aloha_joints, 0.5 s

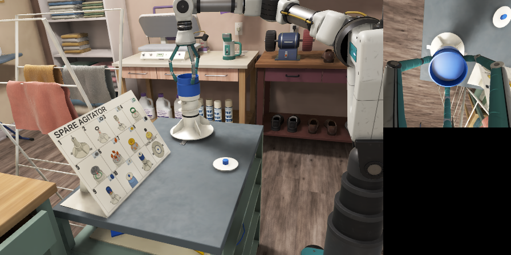R joints 116 47 -109 65 -76 93 126, 651 -336 256, 0 0 -100, 35 94 1, 86, tips 0 -47 198, 43 26 199, -43 26 199. Torso joints 285. Base. Camera 214 843 586, 32 -86 -41, -95 -32 -7
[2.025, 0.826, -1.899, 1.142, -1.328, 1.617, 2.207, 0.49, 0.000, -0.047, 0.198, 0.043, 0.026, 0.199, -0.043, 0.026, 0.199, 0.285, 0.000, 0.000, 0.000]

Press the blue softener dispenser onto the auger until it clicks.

[1.997, 0.825, -1.903, 1.138, -1.333, 1.593, 2.203, 0.41, 0.000, -0.013, 0.191, -0.001, 0.000, 0.187, 0.004, -0.001, 0.185, 0.285, 0.000, 0.000, 0.000]
